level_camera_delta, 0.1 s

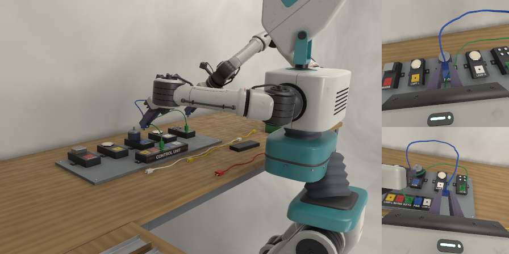R 3 295 1439, -52 71 47, 67 0 75, 21. L -185 347 1388, -52 72 47, 67 0 74, 21. Base. Camera 474, 1 25 97, 100 -3 0

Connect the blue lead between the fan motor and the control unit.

R500500500500500500479 L501522495500500500479 B500500500
